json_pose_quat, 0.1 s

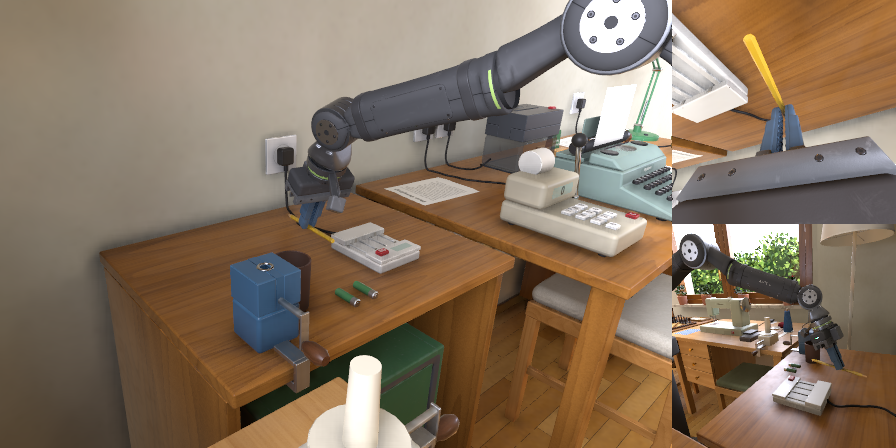R 855 146 814, 43 -7 -90, 17 99 0, 6. Camera 164 693 1169, 69 -62 -38, -65 -75 4
{"arm": {"position": [0.855, 0.146, 0.814], "rotation": [0.222, 0.083, 0.971, -0.017], "gripper": 0.006}}

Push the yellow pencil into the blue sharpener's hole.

{"arm": {"position": [0.813, 0.160, 0.852], "rotation": [0.125, 0.171, 0.977, -0.020], "gripper": 0.000}}
